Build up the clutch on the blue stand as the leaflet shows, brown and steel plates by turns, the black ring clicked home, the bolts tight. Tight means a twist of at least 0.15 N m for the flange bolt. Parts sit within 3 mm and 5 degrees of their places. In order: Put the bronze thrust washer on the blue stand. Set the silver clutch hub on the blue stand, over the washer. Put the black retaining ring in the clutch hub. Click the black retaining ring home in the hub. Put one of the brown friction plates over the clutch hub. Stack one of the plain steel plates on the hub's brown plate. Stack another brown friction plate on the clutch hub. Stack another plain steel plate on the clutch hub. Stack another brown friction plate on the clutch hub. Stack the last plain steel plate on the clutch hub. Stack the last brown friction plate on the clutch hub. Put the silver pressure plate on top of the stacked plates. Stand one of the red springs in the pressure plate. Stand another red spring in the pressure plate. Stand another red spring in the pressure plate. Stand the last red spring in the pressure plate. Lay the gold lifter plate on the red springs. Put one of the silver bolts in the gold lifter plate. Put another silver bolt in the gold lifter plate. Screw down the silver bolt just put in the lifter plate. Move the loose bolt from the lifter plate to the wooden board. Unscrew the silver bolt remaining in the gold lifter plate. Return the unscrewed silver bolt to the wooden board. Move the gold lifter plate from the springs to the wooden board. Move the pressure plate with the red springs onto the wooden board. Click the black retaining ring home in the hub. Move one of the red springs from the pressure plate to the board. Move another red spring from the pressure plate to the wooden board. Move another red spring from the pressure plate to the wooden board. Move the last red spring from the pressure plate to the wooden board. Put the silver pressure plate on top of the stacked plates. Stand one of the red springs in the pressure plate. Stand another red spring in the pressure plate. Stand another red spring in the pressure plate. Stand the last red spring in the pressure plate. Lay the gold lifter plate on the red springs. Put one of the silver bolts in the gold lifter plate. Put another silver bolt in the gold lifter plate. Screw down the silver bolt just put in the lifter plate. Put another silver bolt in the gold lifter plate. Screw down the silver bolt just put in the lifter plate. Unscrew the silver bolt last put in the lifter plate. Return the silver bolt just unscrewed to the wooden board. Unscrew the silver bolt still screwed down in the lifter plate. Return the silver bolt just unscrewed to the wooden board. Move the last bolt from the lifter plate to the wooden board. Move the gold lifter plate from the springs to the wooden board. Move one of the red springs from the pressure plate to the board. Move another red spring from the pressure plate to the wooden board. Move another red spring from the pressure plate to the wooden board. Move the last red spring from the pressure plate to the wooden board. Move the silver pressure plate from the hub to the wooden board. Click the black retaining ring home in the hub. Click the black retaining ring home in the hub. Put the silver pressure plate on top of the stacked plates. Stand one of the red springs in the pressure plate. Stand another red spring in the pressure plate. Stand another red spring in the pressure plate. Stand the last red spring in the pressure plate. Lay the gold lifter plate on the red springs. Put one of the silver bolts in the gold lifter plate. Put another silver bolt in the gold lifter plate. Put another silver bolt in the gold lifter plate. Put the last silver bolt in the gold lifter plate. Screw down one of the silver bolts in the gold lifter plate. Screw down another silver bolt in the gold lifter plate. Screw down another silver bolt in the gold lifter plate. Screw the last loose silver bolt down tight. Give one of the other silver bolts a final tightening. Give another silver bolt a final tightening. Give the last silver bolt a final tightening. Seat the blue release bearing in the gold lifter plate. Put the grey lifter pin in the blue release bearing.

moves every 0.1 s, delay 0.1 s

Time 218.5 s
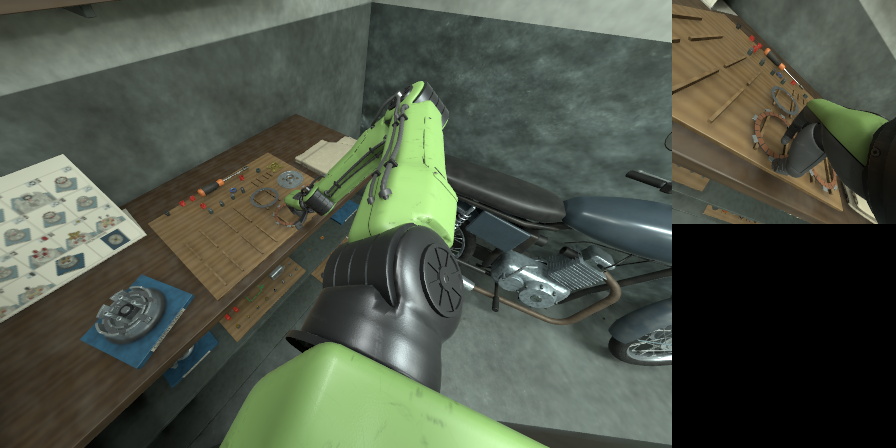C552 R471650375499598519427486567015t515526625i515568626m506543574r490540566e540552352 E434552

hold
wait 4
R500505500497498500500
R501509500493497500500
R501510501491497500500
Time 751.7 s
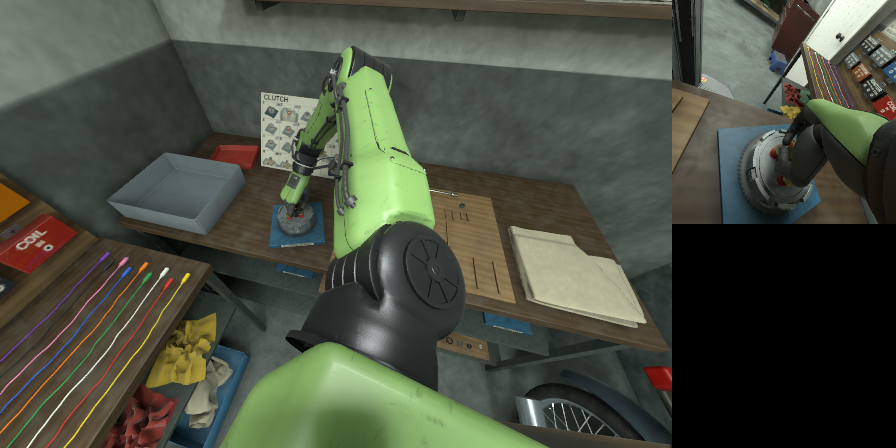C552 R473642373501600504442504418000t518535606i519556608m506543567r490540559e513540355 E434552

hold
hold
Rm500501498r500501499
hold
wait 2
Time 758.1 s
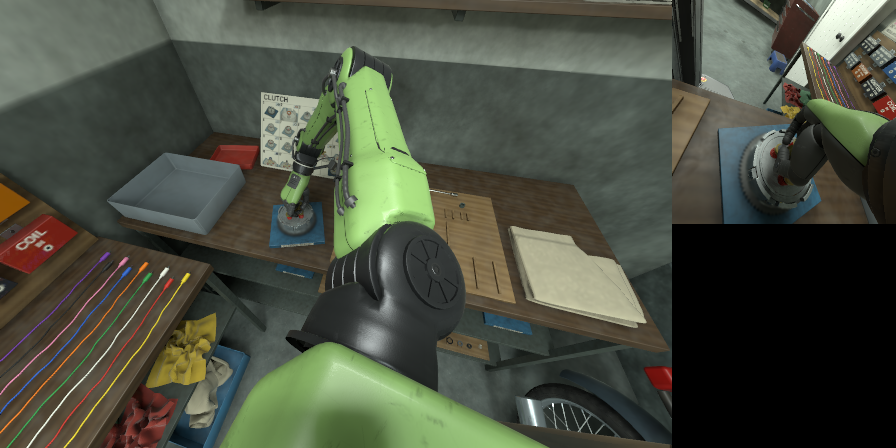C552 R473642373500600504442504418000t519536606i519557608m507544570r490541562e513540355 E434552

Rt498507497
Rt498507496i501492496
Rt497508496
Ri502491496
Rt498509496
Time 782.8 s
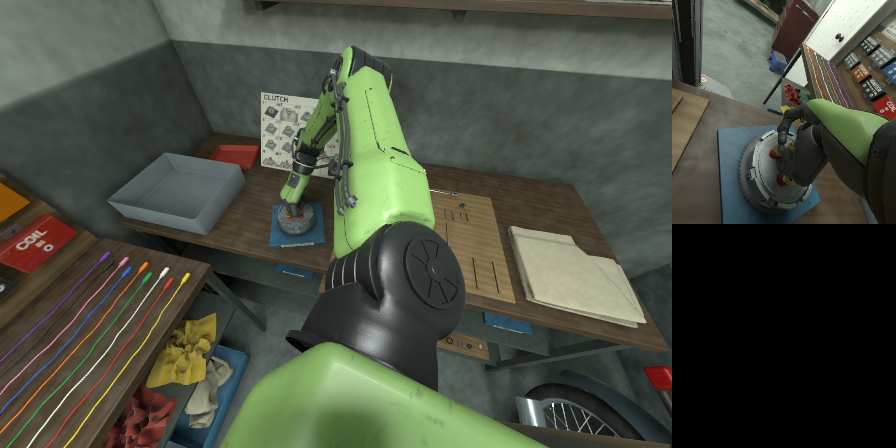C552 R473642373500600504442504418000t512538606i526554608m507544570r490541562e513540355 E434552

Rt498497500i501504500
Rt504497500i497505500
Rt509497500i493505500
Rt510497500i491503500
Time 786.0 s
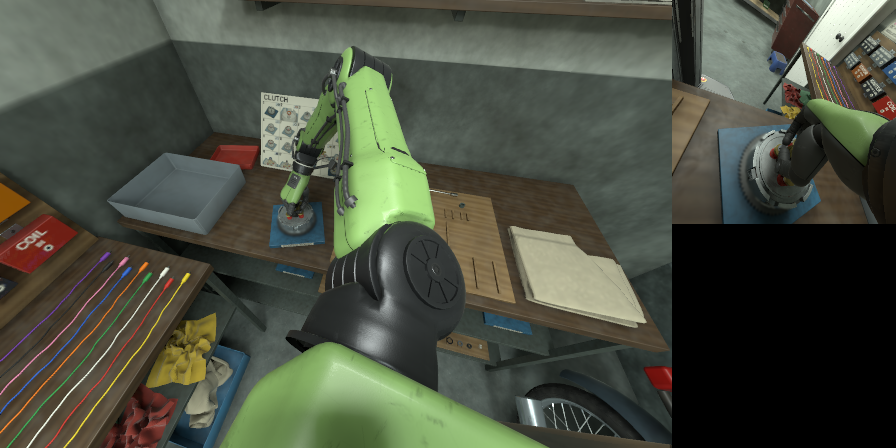C552 R473642373500600504442504418000t517536606i519557609m507544570r490541562e513540355 E434552

Rt498509496
Ri502491496
Rt499510496i500491496
Ri499491496
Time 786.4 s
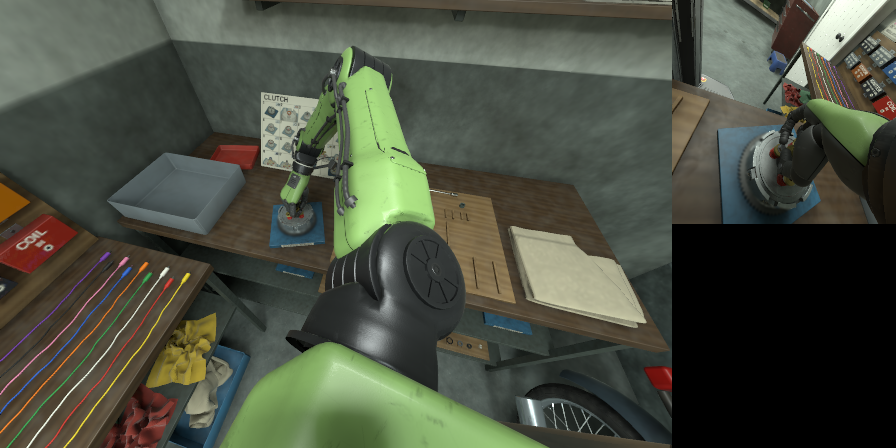C552 R473642373500600504442504418000t514537606i524555609m507544570r490541562e513540355 E434552

Rt496502499i501499499
Rt494499499i502502499
Ri503503500
Rt499497500i501504500
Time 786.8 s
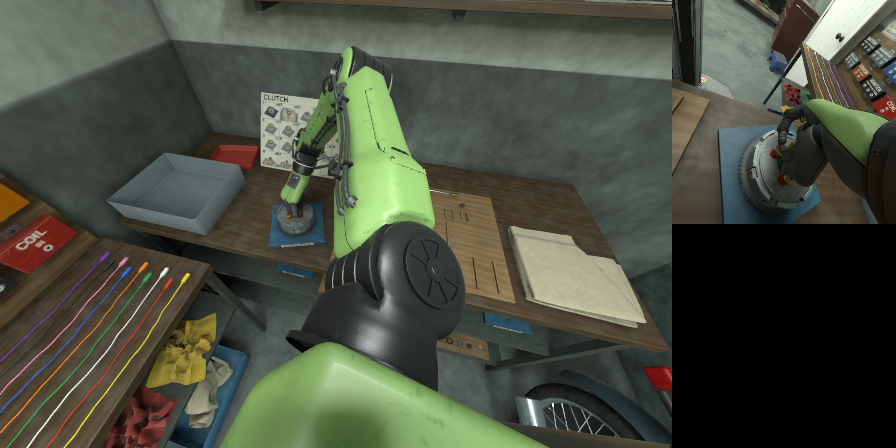C552 R473642373500600504442504418000t509538606i526555608m507544570r490541562e513540355 E434552

Rt505497500i496505500
Rt510496500i492504500
Rt510497500i491503500
Rt506500500i495499500
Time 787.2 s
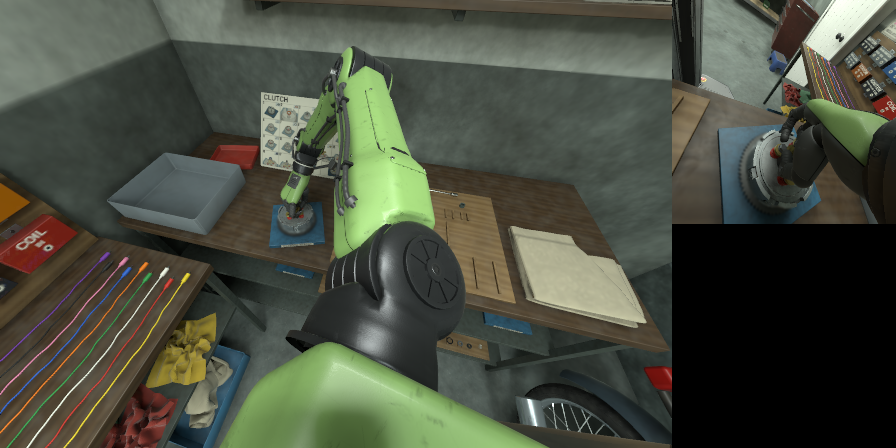C552 R473642373500600504442504418003t515534605i522560608m507544570r490541562e513540355 E434552

Rt503504499i499494499
Rt500508497i501490497
Rt499508498i502490497
Ri501492497
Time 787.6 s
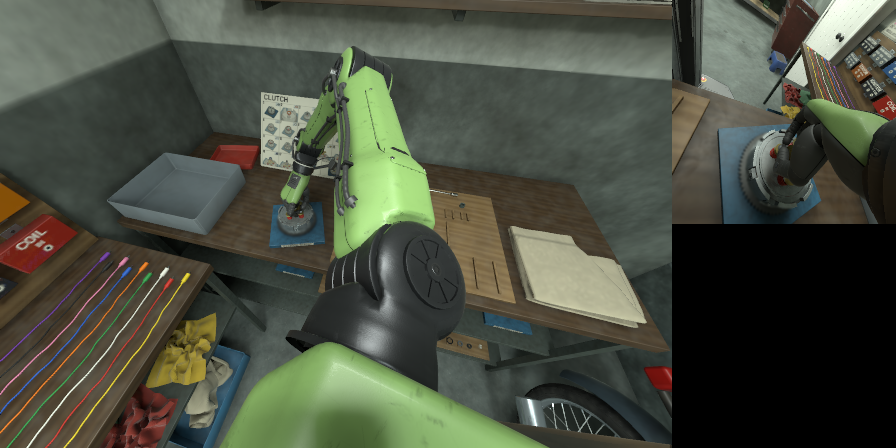C552 R473642373501600504442504418000t519535605i519557608m507544570r490541562e513540355 E434552

Rt498508497
Ri501492496
Rt498508496i502492496
Rt499509496i503492496
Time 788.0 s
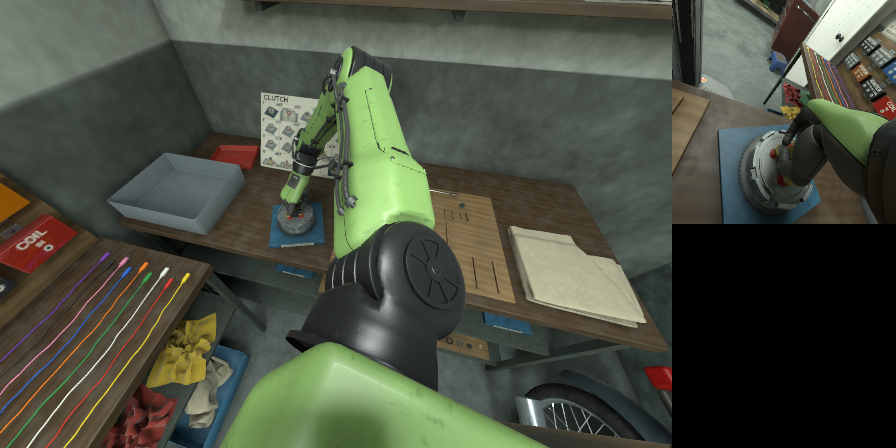C552 R473642373500600504442504418000t516536606i519556608m507544570r490541562e513540355 E434552

Rt498509496
Rt498510496i501492496
Ri499491496
Rt496502499i502498500
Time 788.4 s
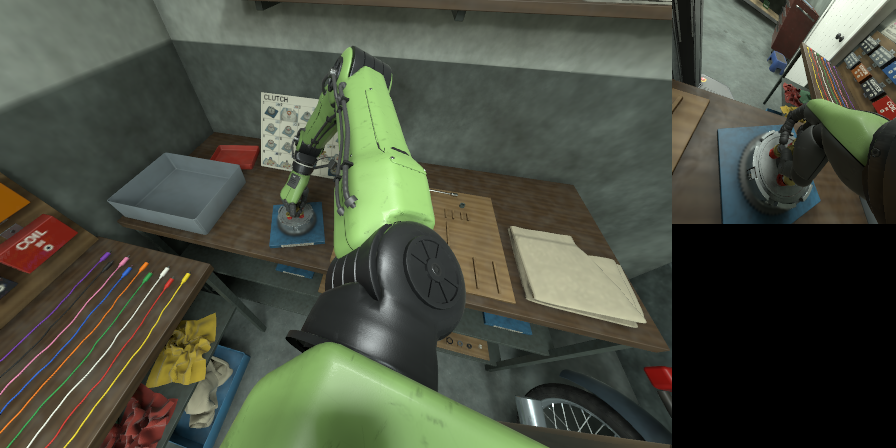C552 R473642373500600504442504418000t513537607i524555608m507544570r490541562e513540355 E434552

Rt495500499i503500500
Rt495498499i503502500
Rt498497500i502503500
Rt503497500i498505500
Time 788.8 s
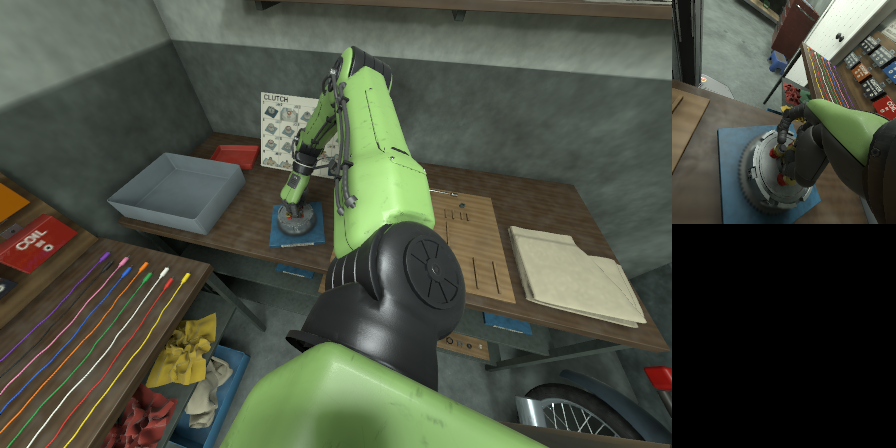C552 R473642373501600504442504418000t508537606i527555608m507544570r490541562e513540355 E434552

Rt508497500i493505500
Rt511497500i491504500
Rt508499500i494500500
Rt504502499i498495499
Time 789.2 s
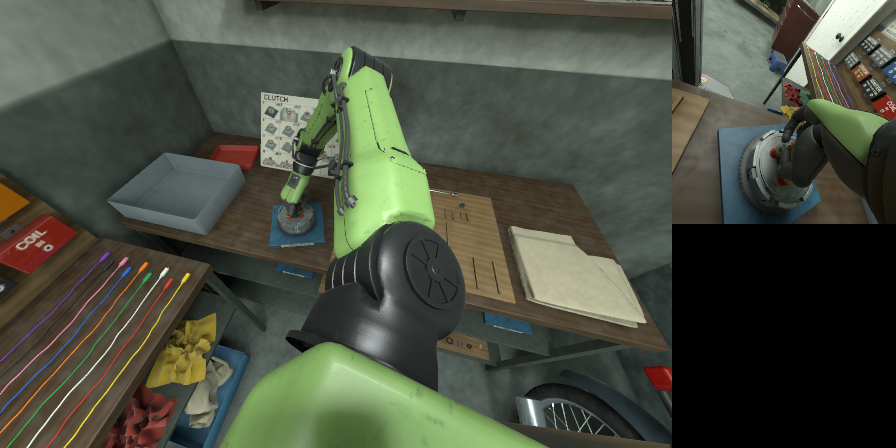C552 R473642373500600504442504418004t517534606i520561608m507544570r490541562e513540355 E434552

Rt501507498i501491498
Rt500509497i501490497
Rt499507498
Rt498507497i501492496
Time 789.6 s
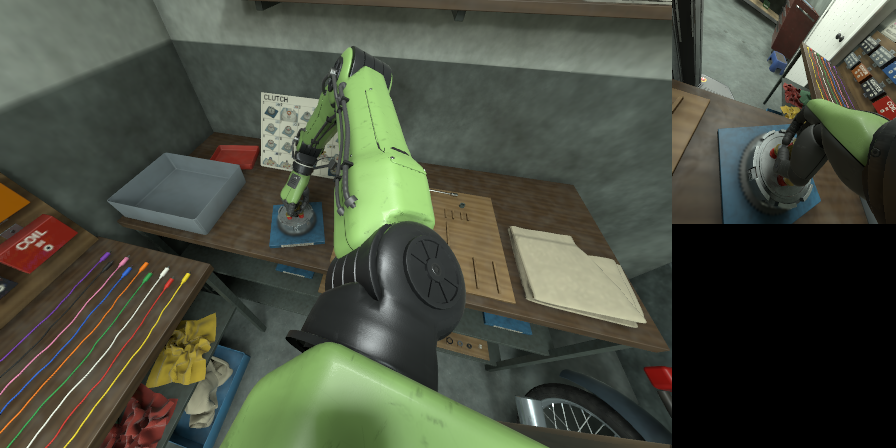C552 R473642373500600504442504418000t519535606i518557609m507544570r490541562e513540355 E434552

Rt498508497i502492496
Rt498508496
Rt498509496i503491496
Rt498509496
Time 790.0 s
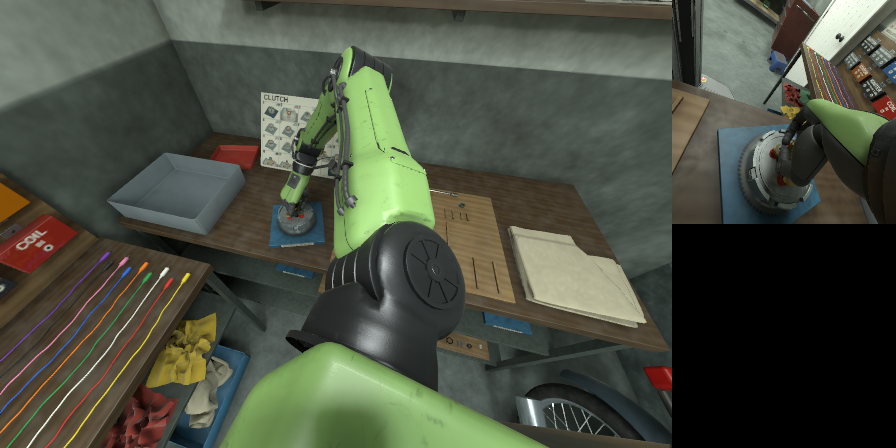C552 R473642373500600504442504418000t516536606i519557609m507544570r490541562e513540355 E434552

Ri502491496
Rt499510496
Ri499491495
Rt496501499i502499499
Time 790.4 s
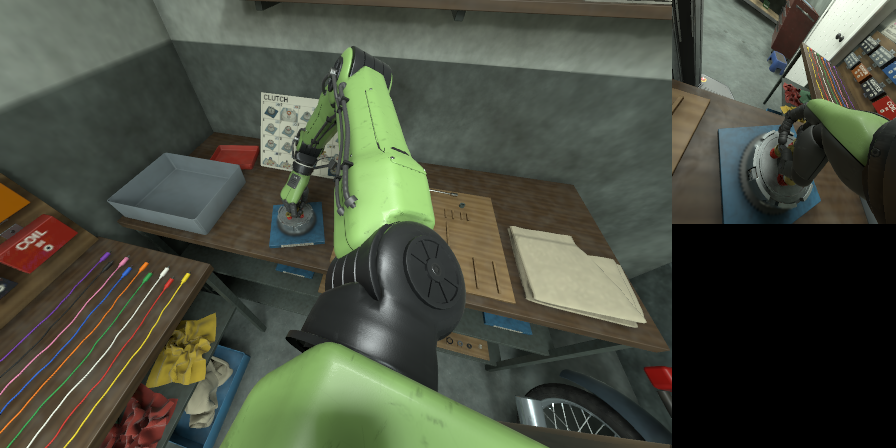C552 R473642373500600504442504418000t513537607i525555609m507544570r490541562e513540355 E434552

Rt494499499i502502499
Rt496498499i502504500
Rt500497499i499505500
Rt506496500i495505500
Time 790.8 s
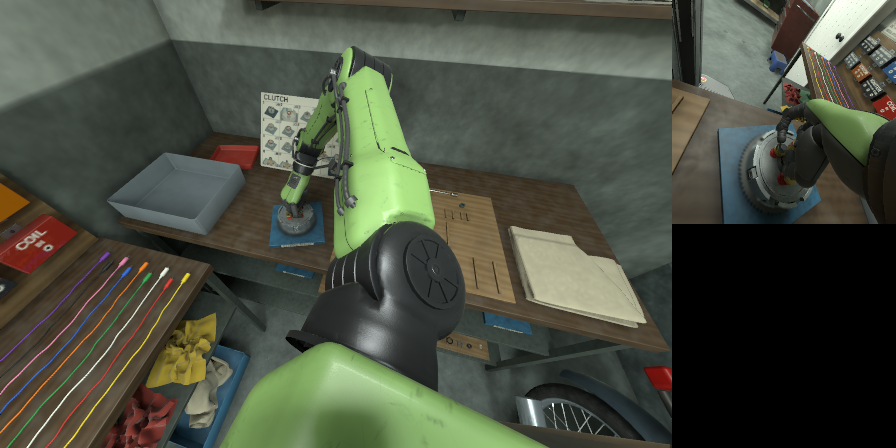C552 R473642373500600504442504418000t508537605i528556608m507544570r490541562e513540355 E434552

Rt510497500i491504500
Rt509498500i492502500
Rt506501500i496498500
Rt502505499i500493499
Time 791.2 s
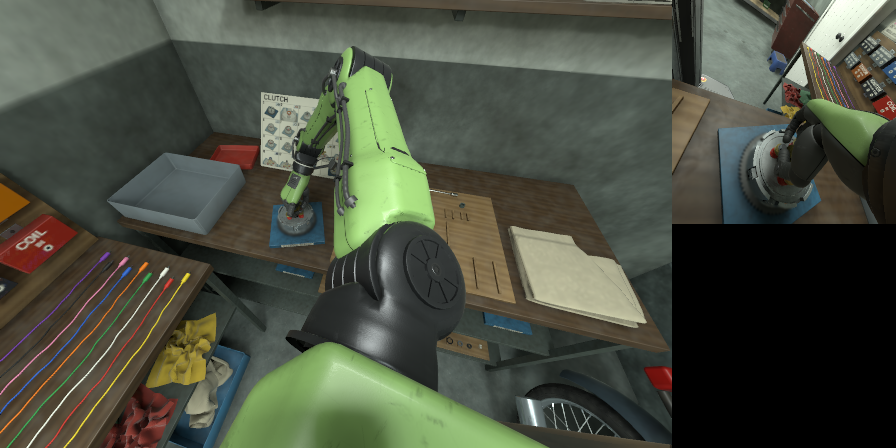C552 R473642373500600504442504418004t518533605i519561608m507544570r490541562e513540355 E434552

Rt500509498i501490497
Rt498508498i501491497
hold
Ri502492496
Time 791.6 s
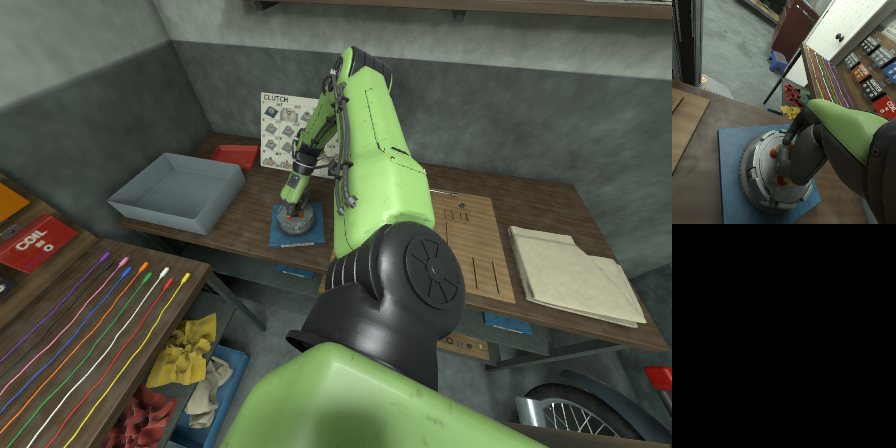C552 R473642373500600504442504418000t518536606i518556608m507544570r490541562e513540355 E434552

Rt499508496
Rt498508496
Ri502492496
Rt498509496
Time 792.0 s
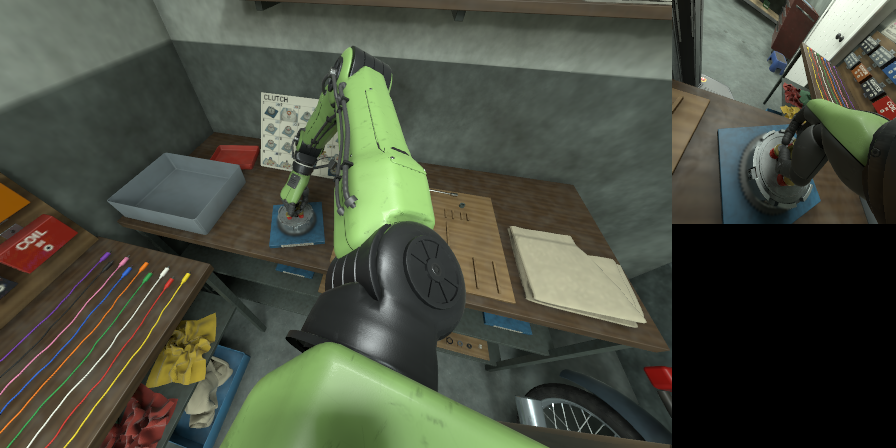C552 R473642373500600504442504418000t516536607i520556608m507544570r490541562e513540355 E434552

Rt498509496i502491497
hold
Rt496502499i503498500
Rt495499499i503501500
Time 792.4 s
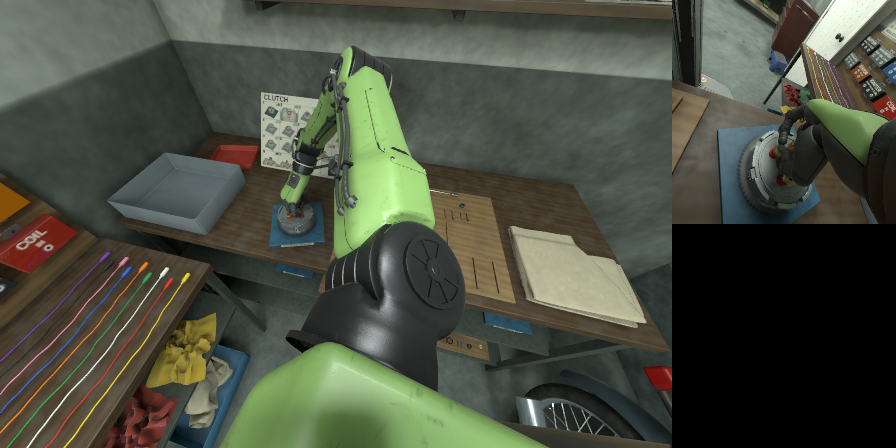C552 R473642373500600504442504418000t512537607i525554609m507544570r490541562e513540355 E434552

Rt495498499i503503500
Rt498497500i501504500
Rt504497500i497505500
Rt509497500i492504500
